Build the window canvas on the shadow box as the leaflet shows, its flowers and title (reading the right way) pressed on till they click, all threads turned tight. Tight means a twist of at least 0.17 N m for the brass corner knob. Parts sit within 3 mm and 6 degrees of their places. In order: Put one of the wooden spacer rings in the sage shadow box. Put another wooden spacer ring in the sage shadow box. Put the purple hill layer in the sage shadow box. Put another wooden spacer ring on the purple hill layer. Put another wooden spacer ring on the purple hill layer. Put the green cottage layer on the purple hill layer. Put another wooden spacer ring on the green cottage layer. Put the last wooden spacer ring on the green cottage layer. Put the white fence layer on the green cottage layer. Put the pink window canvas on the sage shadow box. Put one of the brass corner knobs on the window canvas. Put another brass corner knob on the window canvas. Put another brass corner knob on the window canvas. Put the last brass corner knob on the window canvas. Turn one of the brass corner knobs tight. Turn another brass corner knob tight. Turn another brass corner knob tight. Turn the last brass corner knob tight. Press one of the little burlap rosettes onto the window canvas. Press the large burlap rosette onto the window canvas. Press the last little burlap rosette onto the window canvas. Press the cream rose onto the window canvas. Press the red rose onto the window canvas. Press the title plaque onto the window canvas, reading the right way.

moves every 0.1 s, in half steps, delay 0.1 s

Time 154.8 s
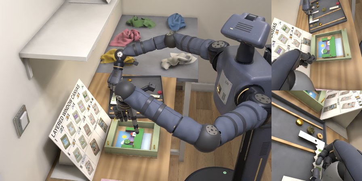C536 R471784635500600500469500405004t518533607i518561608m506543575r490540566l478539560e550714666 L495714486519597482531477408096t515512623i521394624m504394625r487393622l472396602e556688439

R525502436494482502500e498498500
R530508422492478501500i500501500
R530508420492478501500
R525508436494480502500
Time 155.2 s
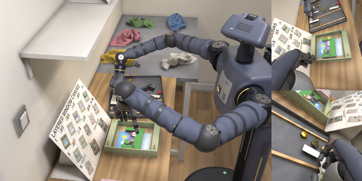C536 R475783623499600496481496402017t517525607i517569607m506543575r490540566l478539560e550713666 L495714486519597482531477408096t515512623i521394624m504394625r487393622l472396602e556688439

R517506455494486502500
R510502477
R505500492498498500500
R500500500
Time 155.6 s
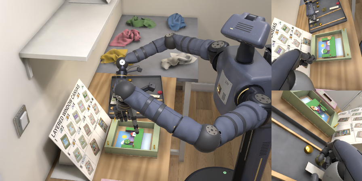C536 R479785613499600492491492401017t517525607i517569607m506543575r490540566l478539560e549715665 L495714486519597482531477408096t515512623i521394624m504394625r487393622l472396602e556688439

hold
R500502500
R500514500
R500524500
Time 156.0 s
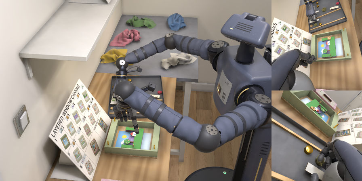C536 R479785613499600492491491401017t517525607i517569607m506543575r490540566l478539560e549715665 L495714486519597482531477408096t515512623i521394624m504394625r487393622l472396602e556688439

R500522500
R500512500
R500506500
hold
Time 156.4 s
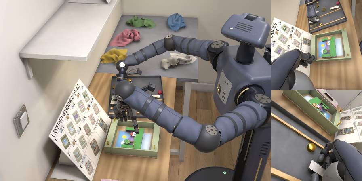C536 R479789613499600491491491401017t517525607i517569607m506543575r490540566l478539560e549717664 L495714486519597482531477408096t515512623i521394624m504394625r487393622l472396602e556688439

hold
Rt501504500i501496500
Rt501505500i501495500
Ri500495500
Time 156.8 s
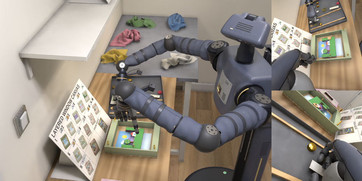C536 R479789613499600491491491401014t517526607i518567608m506543575r490540566l478539560e548718664 L495714486519597482531477408096t515512623i521394624m504394625r487393622l472396602e556688439

Ri500495500
Ri500495500
Rt500502500i501495500
Rt500503500i501495500
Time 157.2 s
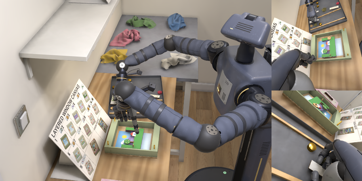C536 R479789613499600492491491401008t518530607i518561608m506543575r490540566l478539560e548718664 L495714486519597482531477408096t515512623i521394624m504394625r487393622l472396602e556688439

Rt500500499i500499499
Rt500502498i500497498m500500498r500500498l501500498
Rt500505497i501495497m500500497r500500497l501500497
Rt500506497i501494497m500500497r500500497
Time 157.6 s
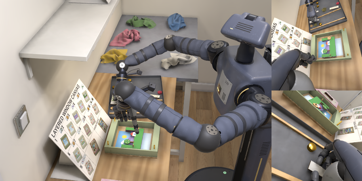C536 R479789613499600492491491401007t518530607i518561608m506543574r490540565l479539559e548718664 L495714486519597482531477408096t515512623i521394624m504394625r487393622l472396602e556688439

Rt500507497i501492497m500500497r500500497l501500497
Rm500500497r500500497
Rm500500497r500500497l500500498
Rm500500497r500500497l500500498
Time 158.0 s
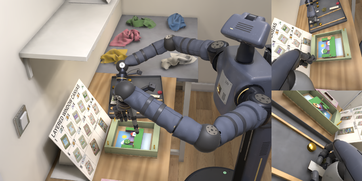C536 R479789613499600492491491401007t518530607i518561609m506543570r490540562l479539556e548718664 L495714486519597482531477408096t515512623i521394624m504394625r487393622l472396602e556688439

R502500502
R513500509m500500497r500501497l500501498
R527500516e520488522
R535500521i502492496m500500497l500501498
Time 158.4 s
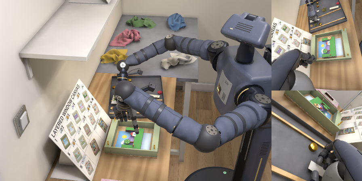C536 R481789614499600492491492401007t518531607i518561609m506543566r490540558l479540553e549717665 L494714486519597482531477408096t515512623i521394624m504394625r487393622l472396602e556688439

R535500521500500498500m500501498r500501498
R533500520
R529500518m500501499r499501499l500501499
R519500511
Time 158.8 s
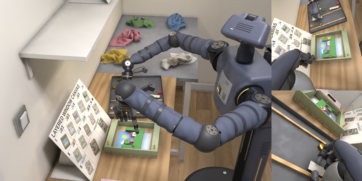C536 R488789618500600492491492401007t518531607i519561609m506544564r490542556l478541552e555715670 L495714486519597482531477408096t515512623i521394624m504394625r487393622l472396602e556688439

hold
Rr500501499
hold
Rt501505498i501494497r500501500
Rt500502499i500498499r500500501
Rt500499500i500501500
Rt500497500i500502500r500499500
Rt500496500i500504500
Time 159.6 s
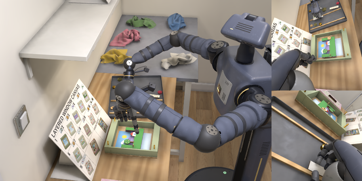C536 R490789619500600492491492401007t517531607i519561609m506545563r490542556l478542551e557715671 L495714486519597482531477408096t515512623i521394624m504394625r487393622l472396602e556688439

Rt500495500i500505500
R500500500t500495500i499507499m500499505r500498503l500498504
Rt499497500i498505499m500498507r500499506l500499503
Rm500499507r500499506l501498506
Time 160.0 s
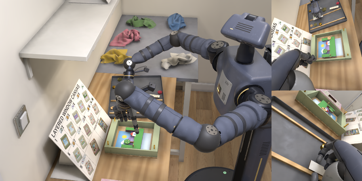C536 R489790619500600492491492401016t517525607i519567609m506544564r490541557l478541552e557715671 L495714486519597482531477408096t515512623i521394624m504394625r487393622l472396602e556688439

Rm500500506r500500503
R500498498r500500502l501499504
R500494498r500500502
R500490500m500500501r500500502
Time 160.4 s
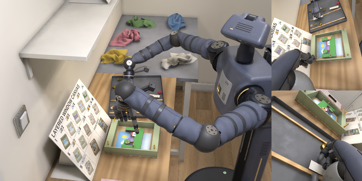C536 R489789619500600492491492401018t517524607i517570608m506543573r490540563l479539558e557715671 L495714486519597482531477408096t515512623i521394624m504394625r487393622l472396602e556688439

R500482502r500500502l500500501
R500474502m500500501r500500502
R502454500
R502434500
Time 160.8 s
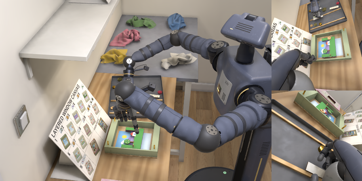C536 R489786619500600492491492401018t516524607i517570608m506543574r490540565l479539559e558714672 L495714486519597482531477408096t515512623i521394624m504394625r487393622l472396602e556688439

R500424500e511468511
R500428500
R500456500
R500484500
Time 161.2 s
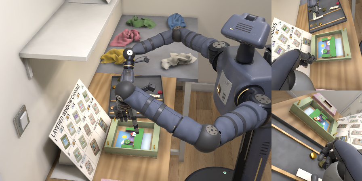C536 R489771619499600492491492401018t516524607i517570608m506543574r490540566l479539559e560708674 L495714486519597482531477408096t515512623i521394624m504394625r487393622l472396602e556688439

hold
hold
R490500495502500500500t500499499i500501499
R479502490506504500500
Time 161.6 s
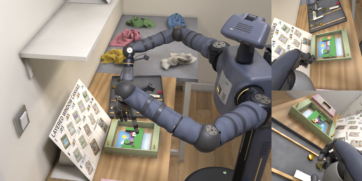C536 R489769619500600492491492401018t516524607i517570608m506543574r490540566l479539559e560708674 L495714486519597482531477408096t515512623i521394624m504394625r487393622l472396602e556688439

R453522480512508499500i500501500
R430544475518512499500
R416558468520512497500
R418560468522514498500
